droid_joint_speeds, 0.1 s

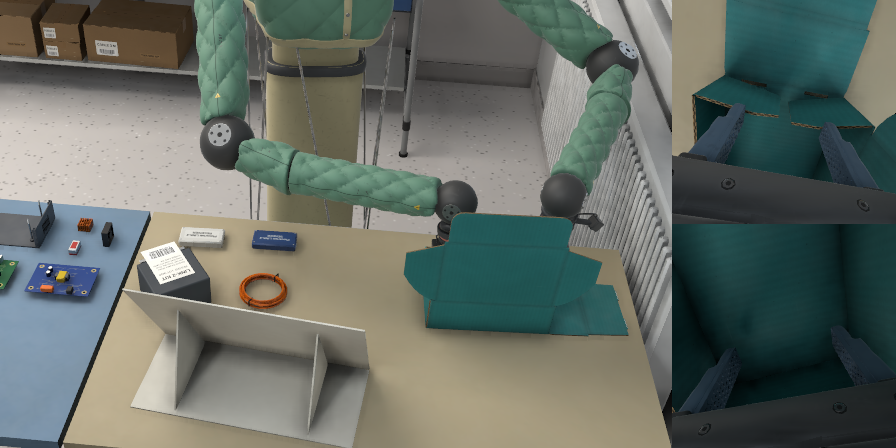R joints 52 3 -75 77 45 -85 -16, 754 239 896, 12 7 -99, 99 -11 12, 90. L joints 43 53 -54 94 63 -87 -66, 774 423 940, 1 0 -100, 99 -15 1, 74. Torso joints 886. Base. Camera 2065 -173 2147, -77 9 -63, 9 100 4

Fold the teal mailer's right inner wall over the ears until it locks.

[-0.15, 0.03, 0.19, -0.13, 0.28, 0.29, -0.25, 0.18, 0.00, 0.00, 0.00, 0.00, 0.00, 0.00, 0.00, 0.32, 0.000, 0.000, 0.000, 0.00]
